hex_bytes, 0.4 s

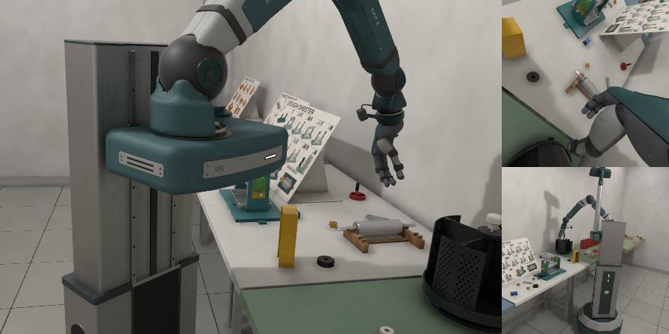R 365 304 1096, 32 83 -46, -6 50 86, 55, tips 15 12 124, 21 81 125, 4 82 125. Base. Camera 1389, 2 26 96, 100 -6 0

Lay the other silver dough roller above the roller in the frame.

8008008008008008006F080080080080080080080080080081B802A21
